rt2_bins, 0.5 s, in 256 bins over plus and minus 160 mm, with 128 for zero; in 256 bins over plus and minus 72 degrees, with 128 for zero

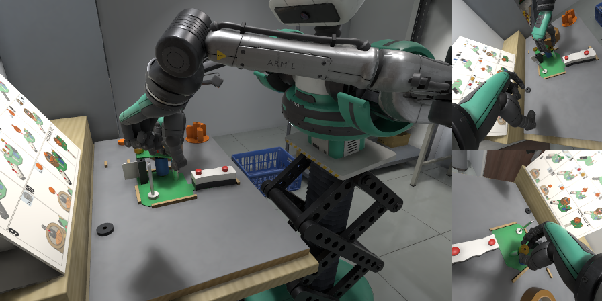R 465 -51 113, -1 0 -100, 82 58 0, 18, tips 16 30 124, 24 63 125, 6 62 125, -10 43 56, -22 42 51. L 526 199 212, 1 -1 -100, -35 94 -1, 37, tips 15 -11 113, 15 -83 114, 7 -44 74, -10 -40 66, -21 -39 60. Base. Camera 587 643 440, -33 -84 -43, -93 36 -1

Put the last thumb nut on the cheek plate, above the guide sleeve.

0 128 128 128 128 128 27 247 127 128 128 128 128 128 128 128 128 128 128 128 128 128 128 128 128 128 128 128 128 156 128 128 128 128 128 128 128 128 128 128 128 128 128 128 128 128 128 128
